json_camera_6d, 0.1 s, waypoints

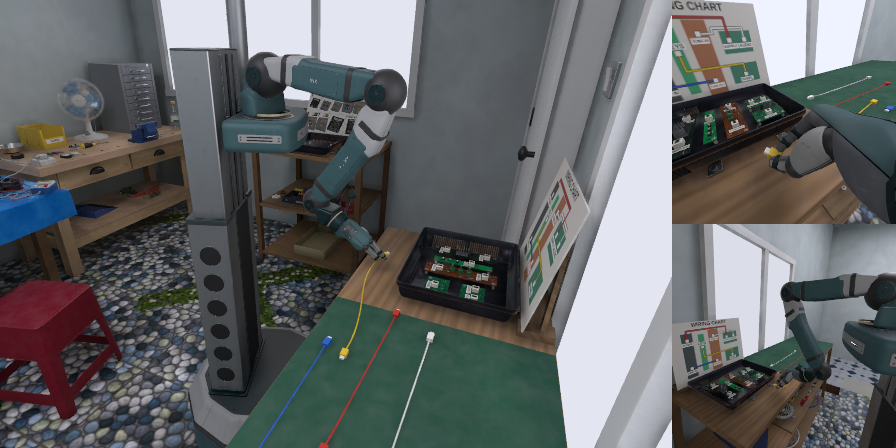R 127 85 1084, 67 57 47, 29 39 -88, 1, tips 15 35 125, 16 58 126, 6 44 68. Base. Camera 1358, 2 -91 -42
{"arm": {"position": [0.127, 0.085, 1.084], "rotation": [0.681, -0.726, -0.100, 0.287, 0.389, -0.875], "gripper": 0.001, "thumb": [0.015, 0.035, 0.125], "index": [0.016, 0.058, 0.126], "middle": [0.006, 0.044, 0.068]}, "base": [0.000, 0.000, 0.000]}

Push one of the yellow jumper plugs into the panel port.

{"arm": {"position": [0.150, 0.056, 1.043], "rotation": [0.773, -0.616, 0.150, 0.436, 0.344, -0.832], "gripper": 0.000, "thumb": [0.017, 0.047, 0.121], "index": [0.018, 0.045, 0.121], "middle": [0.006, 0.044, 0.065]}, "base": [0.000, 0.000, -0.001]}
